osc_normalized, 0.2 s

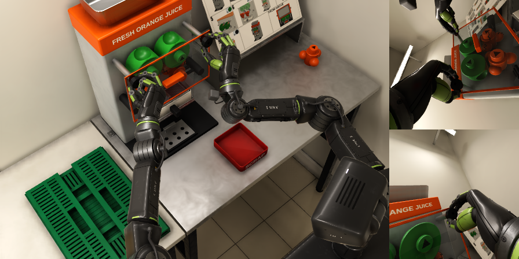R 683 -121 405, 100 0 0, 0 -71 70, 26, tips 15 26 124, 24 67 125, 6 67 125, -9 41 58, -21 40 52. L 683 135 406, 100 1 -1, -1 94 -34, 26, tips 14 -26 124, 24 -67 125, 7 -67 124, -10 -40 58, -21 -40 53. Base. Camera -82 515 1305, 48 -36 -80, -62 -78 -2

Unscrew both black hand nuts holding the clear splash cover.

[0.000, 0.000, 0.000, -0.568, -0.004, 0.006, 0.75, 0.000, 0.000, 0.000, 0.000, 0.000, 0.000, 0.000, 0.000, 0.000, -0.006, 0.004, -0.004, -0.002, 0.005, -0.006, -0.001, -0.001, 0.000, -0.572, 0.002, -0.001, 0.77, 0.000, 0.000, 0.000, 0.000, 0.000, 0.000, 0.000, 0.000, 0.000, 0.000, 0.000, 0.000, -0.003, -0.006, -0.005, 0.000, 0.000, 0.000]
